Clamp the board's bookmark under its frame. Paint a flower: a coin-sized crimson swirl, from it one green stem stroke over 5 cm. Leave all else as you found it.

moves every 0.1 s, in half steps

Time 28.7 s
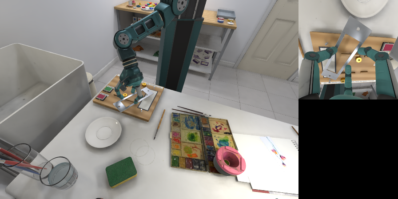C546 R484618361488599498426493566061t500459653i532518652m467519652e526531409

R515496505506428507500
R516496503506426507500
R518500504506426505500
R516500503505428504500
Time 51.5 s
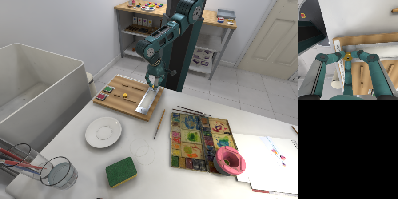C546 R514628393500600500412500452019t500482652i515509651m485509651e545542422

R502498501500618500500
R502498501500618500500
R502498501500616500500
R502498501500618500500
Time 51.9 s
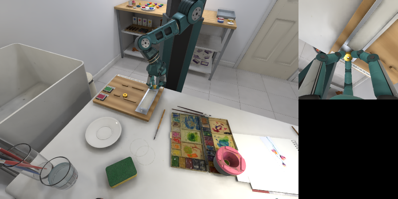C546 R513628393500600501406500534019t500482652i515509652m485509651e550544428

R502498501499618502500
R502498501499620502500
R504498502499618502500
R504498502499618502500
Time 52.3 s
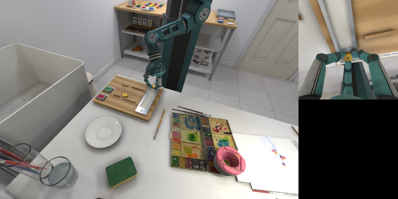C546 R514629393501600500463500593019t500482652i515509652m485509651e562546436

R504500502501618503500
R502498501501608503500
R504498502500590504500
R504500502500576504500
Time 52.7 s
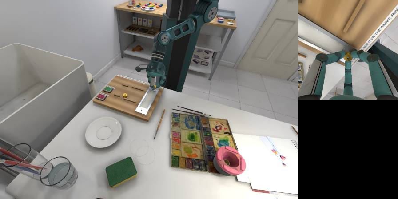C546 R514629393501600500537499593019t500482652i515509652m485509651e572545441

R502498501501564503500
R502498501499538502500
hold
hold
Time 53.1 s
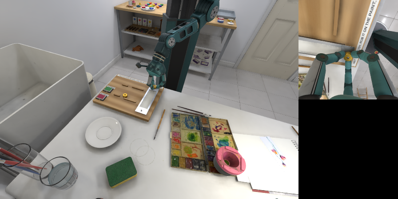C546 R514629393501600499563500578019t500482652i515509652m485509651e573545444

Rt500514493i483489489m516490490
Rt500507497i492495496m508495496
Rt500499500i500500501m500500501
Ri501500500m499500500
Rt500499500i501501500m499501500
Rt500499499i501501499m498501499
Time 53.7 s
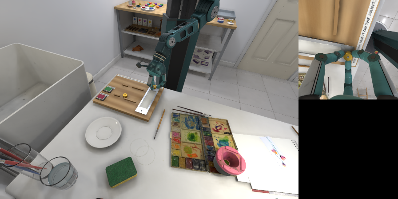C546 R514628393501600500563500578023t500479652i517510652m484509652e573545444

Rt500497499i502501499m497502499
Rt500497500i503502500m497502500
Ri502501500
Ri502501501m498501501
Ri502501501m498501501
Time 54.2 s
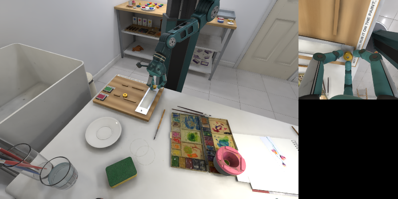C546 R514628393500600500563500578029t500476652i520511652m481511652e573545444

R500500500500484500500t500499500
R500500500500458500500m498501500
R498500499500438500500m499501500
R498500499500424500500
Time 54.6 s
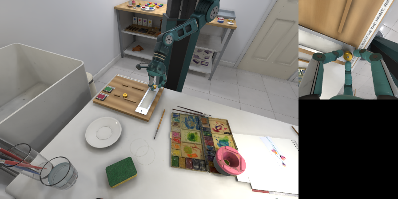C546 R514628393500600500541500591033t500475652i521512653m479512652e572545442

R500500500500406500500
R498500499500390500500
R498500499500384500500
R498500499500382500500
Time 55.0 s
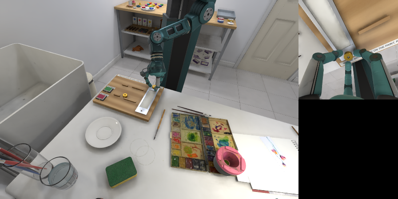C546 R514628393499600500469500595033t500475652i521512653m478512652e564546437

R498500499500380500500
R498500499501380498500
R499500502501382498500
R500498500501382498500
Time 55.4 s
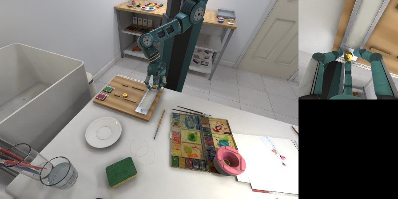C546 R514629393499600499408500540033t500475652i521512653m478512652e551544430

R502498501503382499500
R500500500502382501500
R500500500500382500500
R501500498501382498500
